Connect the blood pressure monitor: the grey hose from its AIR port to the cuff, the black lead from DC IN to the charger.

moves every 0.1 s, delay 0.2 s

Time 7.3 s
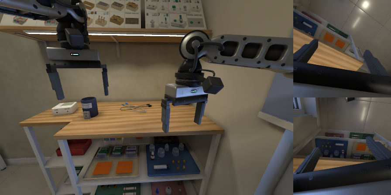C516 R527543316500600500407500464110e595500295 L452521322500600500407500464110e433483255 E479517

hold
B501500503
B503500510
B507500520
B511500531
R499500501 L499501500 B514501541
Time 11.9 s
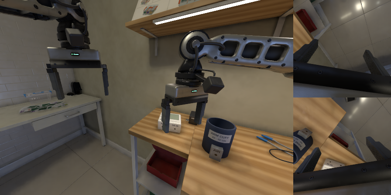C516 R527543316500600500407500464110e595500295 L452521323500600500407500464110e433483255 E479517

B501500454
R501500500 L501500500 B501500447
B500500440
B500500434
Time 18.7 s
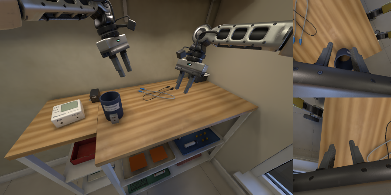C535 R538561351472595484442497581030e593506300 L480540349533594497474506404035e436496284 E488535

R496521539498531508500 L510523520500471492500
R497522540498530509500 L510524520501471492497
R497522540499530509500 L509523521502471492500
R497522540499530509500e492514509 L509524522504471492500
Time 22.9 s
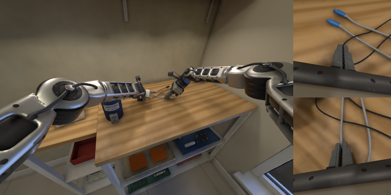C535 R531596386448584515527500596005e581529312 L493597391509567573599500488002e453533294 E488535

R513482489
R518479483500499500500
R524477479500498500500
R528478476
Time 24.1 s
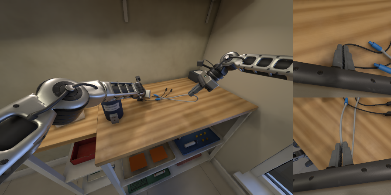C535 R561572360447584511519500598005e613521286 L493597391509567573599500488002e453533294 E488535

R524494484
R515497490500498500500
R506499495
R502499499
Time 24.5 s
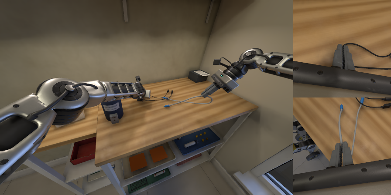C535 R571570353446584508515500599005e618524278 L493597391509567574599500488002e452533294 E488535

hold
hold
hold
hold
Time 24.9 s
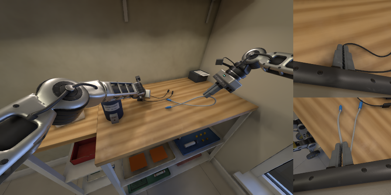C535 R572569353446584508514500599005e619524278 L493597391509567573599500488002e453533294 E488535

hold
hold
hold
hold
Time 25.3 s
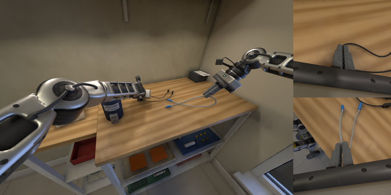C535 R572569353446584508514500599005e619524278 L493597391509567573599500488002e453533294 E488535

hold
hold
hold
R503504500500499500500
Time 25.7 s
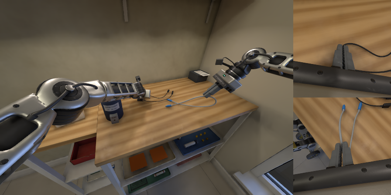C535 R572569353446584508514500599005e619524278 L493597391509567573599500488002e453533294 E488535

R506510500500498500500
R512518500500497500500
R516525500500497500500
R518529498500496500500
R517530495500496500500
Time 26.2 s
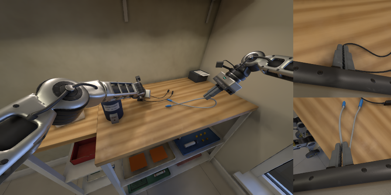C535 R575573353446584506511500599005e619525278 L493597391509567573599500488002e453533294 E488535

R514529490500496499500
R512528486500496499500
R510526486500497500500
R507523488500498500500
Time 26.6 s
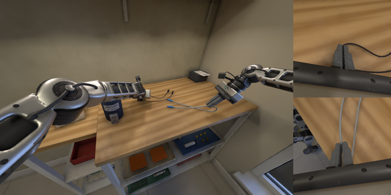C535 R582587350446584503505500600005e620529277 L493597391509567573599500488002e453533294 E488535

R504517492
R502511496500499500500
R501505499
hold
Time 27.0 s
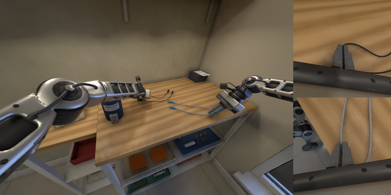C535 R585596345446584501502500600005e621531275 L493597391509567573599500488002e453533294 E488535

R500500500
hold
hold
hold
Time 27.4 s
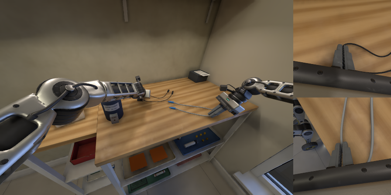C535 R585597345446584501502500600005e621531275 L493597391509567573599500488002e453533294 E488535

hold
hold
hold
hold
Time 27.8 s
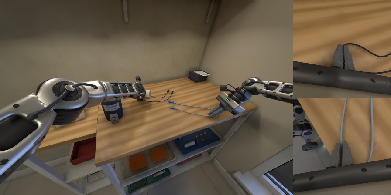C535 R585597345446584501502500600005e621531275 L493597391509567573599500488002e453533294 E488535

hold
hold
hold
hold
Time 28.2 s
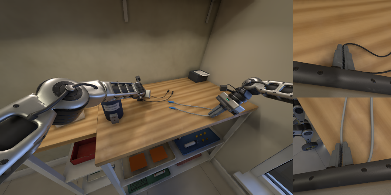C535 R585597345446584501502500600005e621531275 L493597391509567573599500488002e453533294 E488535

hold
R500500500500500500521 L500500500500500500524
hold
hold
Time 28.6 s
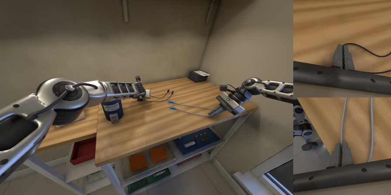C535 R585597345446584501502500600006e621531275 L493597391509567573599500488002e453533294 E488535

hold
hold
hold
hold
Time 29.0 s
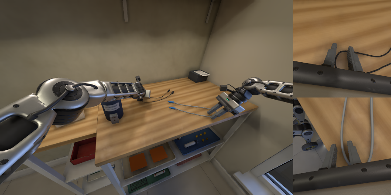C535 R585597345446584501502500600026e621531275 L493597391509567573599500488026e453533294 E488535

hold
R500493500 L500494500
R499486500 L500486500e494494501
R494477502500501501500 L500473500e488489500
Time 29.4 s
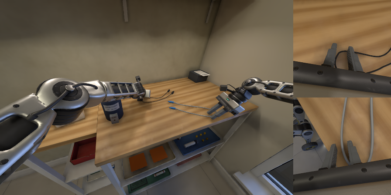C535 R585597345446584501502500600026e621531275 L493597391509567573599500488026e453533294 E488535

R487474505500502502503 L500465499e486484499
R474478509500505504500 L498459499500501500500e488477499
R461485514500507506500 L495459497500502500500e485473497
R453488517501507508500 L487463493500505500500
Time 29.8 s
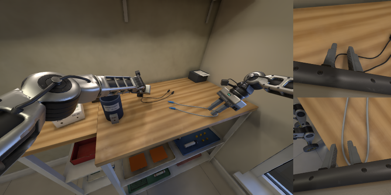C535 R582589346445583502503500600029e621530275 L493587391509567574599500488026e449529294 E488535

R451490517501508508500 L478470487499509500503
R451490517501508508500 L468475481499513500500
R453491517502508508500 L462479476499516500500
R460497515502507507500 L457481473498518500500
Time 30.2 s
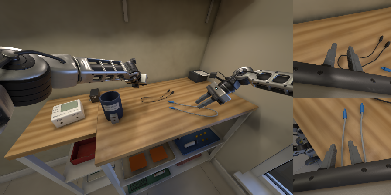C535 R561582353436576510515500599029e617528281 L486569387516568572598500478029e431514291 E488535

R470505511501506506500 L456482472498519501500
R483511506 L455483471498519501500
R495513502 L456484471498518501500
R500509500 L456485472499518501500
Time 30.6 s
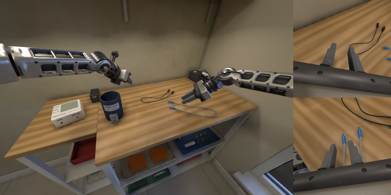C535 R546582359431570517524501597029e614528286 L468561375533569565589501454029e406513280 E488535

R501504500 L460485474499517500500
L469489481498513500500
L480494488499509500500
L491499494
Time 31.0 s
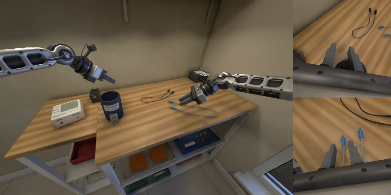C535 R545585359430570517525500597029e614529287 L451554364547570554575500434029e392518270 E488535

L496500498
hold
hold
R498502501
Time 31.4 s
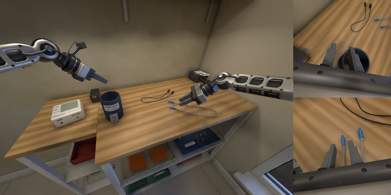C535 R545585359430570517525500597029e614529287 L447553362550570551571500430029e390519268 E488535

R495505501
R491510502500501499500
R488514503
R487516503500501499500
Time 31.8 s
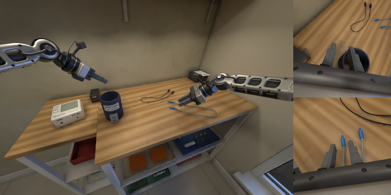C535 R544588360431570518525500597029e613529288 L447553362550570551571500430029e390519268 E488535

R489516503
R492514502e494501507
R496512501e495501506
R498508501
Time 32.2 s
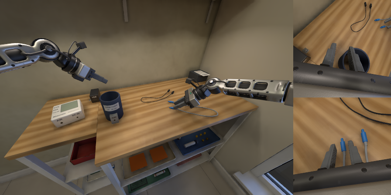C535 R539594361432571518526500597029e610531292 L447553362550570551572500430029e390519268 E488535

R499505501
hold
R500501500
R500501500500500500471
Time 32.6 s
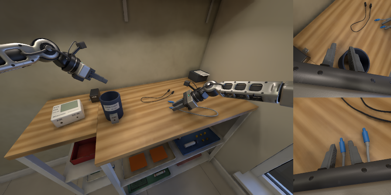C535 R538596361432571518526500597029e609531293 L447553362550570551571500430029e390519268 E488535

R500500500
hold
hold
hold
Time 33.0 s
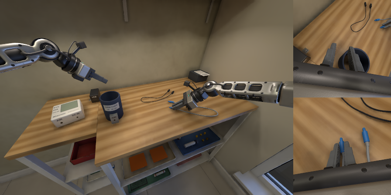C535 R538597361432571518526500597011e609531293 L447553362550570551571500430029e390519268 E488535

hold
R499496499
R499491497
R498483494500501500500
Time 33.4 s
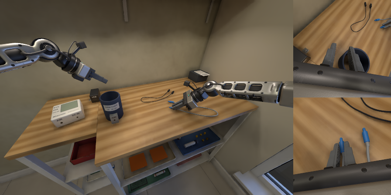C535 R538596361432571518526500597011e609531293 L447553362550570551571500430029e390519268 E488535

R496477490500502500500
R491473483500504500500
R487473476500507500500
R484474469500510500500e515494478
